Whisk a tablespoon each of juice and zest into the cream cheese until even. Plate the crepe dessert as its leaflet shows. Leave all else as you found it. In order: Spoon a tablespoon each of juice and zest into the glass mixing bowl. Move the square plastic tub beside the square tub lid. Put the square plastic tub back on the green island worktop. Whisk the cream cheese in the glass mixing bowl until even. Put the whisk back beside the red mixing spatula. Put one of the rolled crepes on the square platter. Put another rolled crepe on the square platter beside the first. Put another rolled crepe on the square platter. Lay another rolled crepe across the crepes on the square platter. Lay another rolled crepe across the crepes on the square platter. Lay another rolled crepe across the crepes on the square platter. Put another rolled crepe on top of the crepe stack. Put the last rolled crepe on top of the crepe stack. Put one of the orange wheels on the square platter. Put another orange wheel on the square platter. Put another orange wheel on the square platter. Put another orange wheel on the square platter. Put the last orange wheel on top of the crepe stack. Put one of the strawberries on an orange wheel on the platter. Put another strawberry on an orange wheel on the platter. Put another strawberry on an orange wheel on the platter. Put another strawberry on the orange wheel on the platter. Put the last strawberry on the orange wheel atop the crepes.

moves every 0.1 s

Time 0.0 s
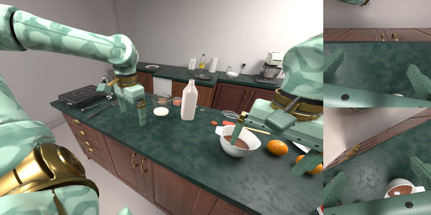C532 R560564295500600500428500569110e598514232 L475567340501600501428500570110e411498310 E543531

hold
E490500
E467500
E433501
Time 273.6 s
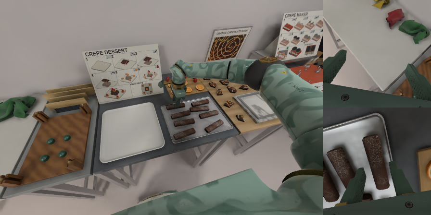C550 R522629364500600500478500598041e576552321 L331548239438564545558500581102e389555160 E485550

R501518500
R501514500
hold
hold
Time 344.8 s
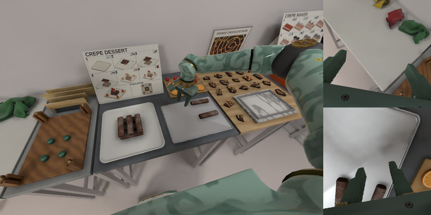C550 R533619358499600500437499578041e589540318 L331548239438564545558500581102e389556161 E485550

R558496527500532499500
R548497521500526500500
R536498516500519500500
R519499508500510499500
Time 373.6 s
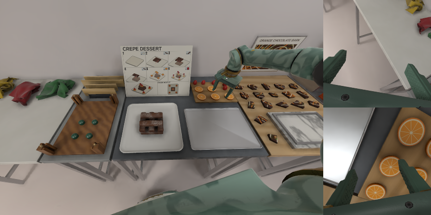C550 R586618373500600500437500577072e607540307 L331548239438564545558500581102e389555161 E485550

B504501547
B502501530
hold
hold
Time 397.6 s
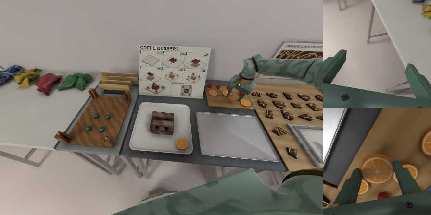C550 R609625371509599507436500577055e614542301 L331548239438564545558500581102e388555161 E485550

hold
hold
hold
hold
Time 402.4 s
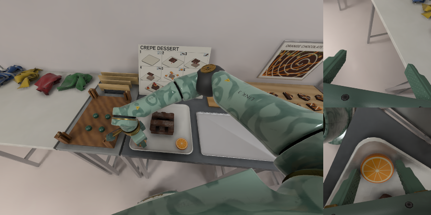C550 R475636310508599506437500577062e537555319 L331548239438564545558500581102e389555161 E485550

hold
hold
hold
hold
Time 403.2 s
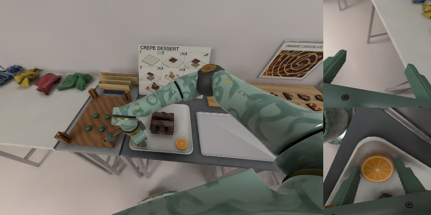C550 R475634310508599506437500577062e538554320 L331548239438564545558500581102e389555161 E485550

R530476498
R550480496501500500500
R560481495
R564482495500500499503
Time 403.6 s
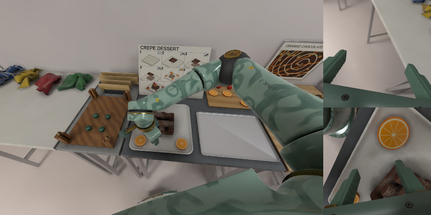C550 R493625308507599508436499577062e554546323 L331547239438564545558500581102e388555161 E485550

R564483498500500498500
R563485502
R563488508
R564490514500500499500
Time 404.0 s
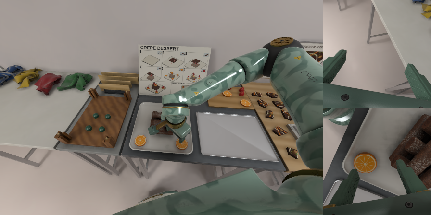C550 R519619309508599508436499577065e581539321 L331548239438564545558500581102e389555161 E485550

R561493521
R560496526501500498500
R558499531
R557500533501500498503
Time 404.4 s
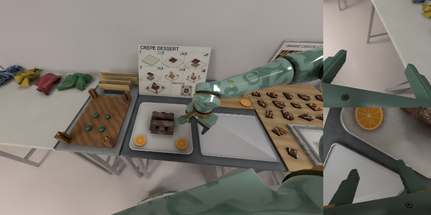C550 R543617319510599509436499577065e605535309 L331547239438564545558500581102e388555161 E485550

R557500534
R557499533
R557500534e529508468
R558500534501500498500e524509471
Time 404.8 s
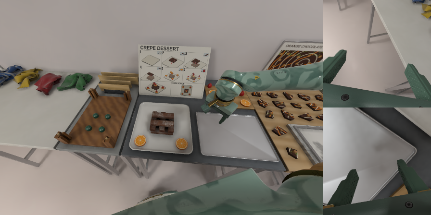C550 R567617333510599510436499577068e620536294 L331548239438564545558500581102e389555161 E485550

R558500533
R558500534
R558500535501500499500
R557500534502500498500
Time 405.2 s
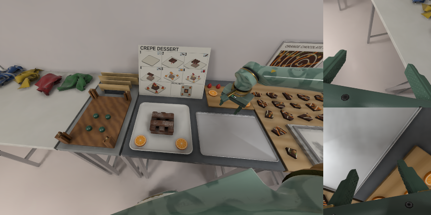C550 R590617346511599510436499577068e626539286 L331548239438564545558500581102e389556161 E485550

R558500534
R558500533501500498503
R557499533
R555499533
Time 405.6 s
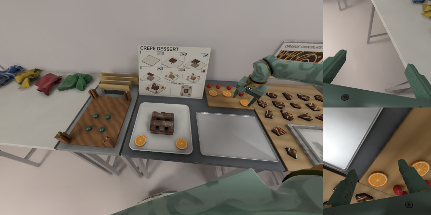C550 R611617358513599511436500577071e625540287 L331548239438564545558500581102e389556161 E485550

R545499527502500499500
R533499520
R519499511
Re497498505
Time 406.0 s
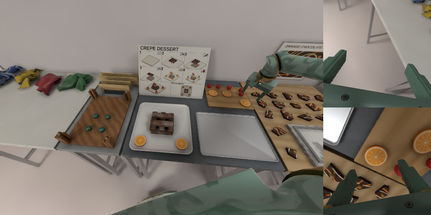C550 R628617367513598512436499577071e622541292 L331548239438564545558500581102e389556161 E485550

hold
hold
hold
hold
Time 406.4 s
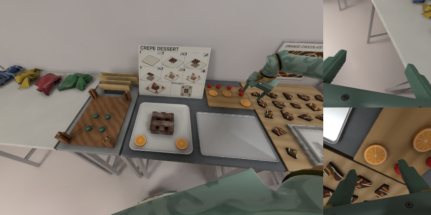C550 R628617368514598513436499577071e622540292 L331548239438564545558500581102e389555161 E485550

hold
hold
hold
hold
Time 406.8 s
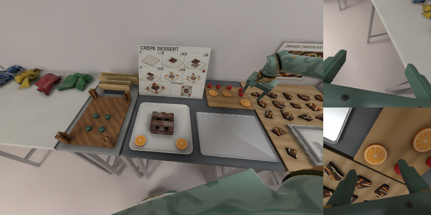C550 R628617368514598513436499577071e622540292 L331548239438564545558500581102e389555161 E485550

hold
hold
hold
hold
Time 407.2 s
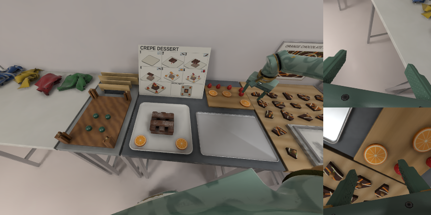C550 R628617368514598513436499577071e622540292 L331548239438564545558500581102e389555161 E485550

hold
hold
hold
hold
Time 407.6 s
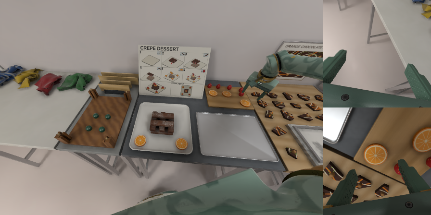C550 R628617368514598513436499577071e622540292 L331548239438564545558500581102e389555161 E485550

hold
hold
hold
R503509501500501499500
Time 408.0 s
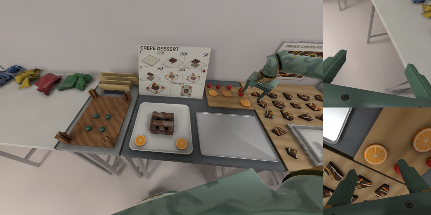C550 R628617368514598513436499577071e622540292 L331548239438564545558500581102e389555161 E485550

R505518502
R507525503
R507527503
R504526501500500499500
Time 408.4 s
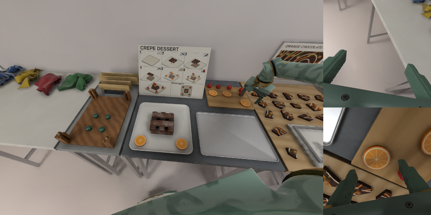C550 R630625369515598512437500577071e619544295 L331548239438564545558500581102e389555161 E485550

R502522500
R500517500
R500513500
hold
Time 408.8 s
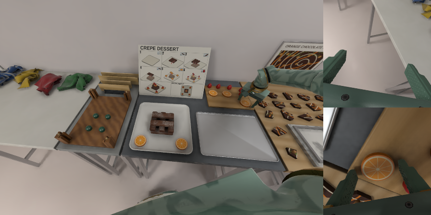C550 R631635369515598512437501577071e617547298 L331548239438564545558500581102e389555161 E485550

R500502500
hold
R500499500500500500497
R500499500500500500496
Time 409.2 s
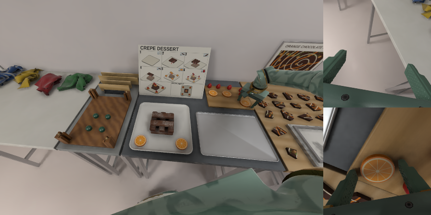C550 R631635369515598512437500577068e617548298 L331548239438564545558500581102e389555161 E485550

hold
R501500499500500500497
hold
R500500500500500500497
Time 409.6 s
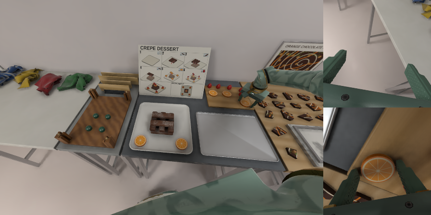C550 R631635369515598512437500577064e617548298 L331548239438564545558500581102e389555161 E485550

hold
R500499500500500500497
hold
R500499500500500500497
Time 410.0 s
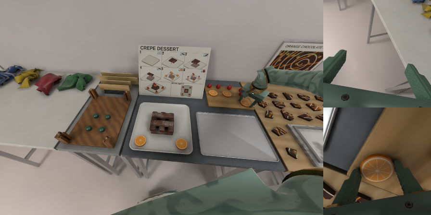C550 R631635369515598512437500577058e617548298 L331548239438564545558500581102e389555161 E485550

R500500500
hold
R500495500
R500486500
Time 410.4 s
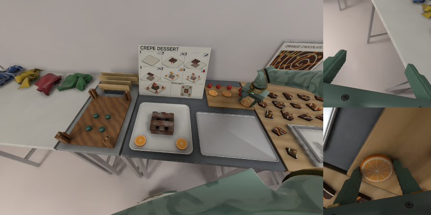C550 R631634369515598512437501577056e617547298 L331548239438564545558500581102e389555161 E485550

R500478499
R499475499
R499481499
R500491500
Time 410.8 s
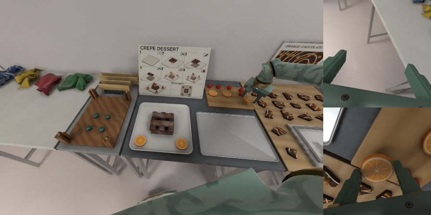C550 R631626369516598512437500577056e619543295 L331548239438564545558500581102e389555161 E485550

hold
hold
hold
hold
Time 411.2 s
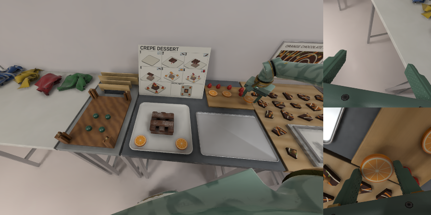C550 R631625369516598512437501577056e619543295 L331548239438564545558500581102e389555161 E485550

hold
hold
hold
hold
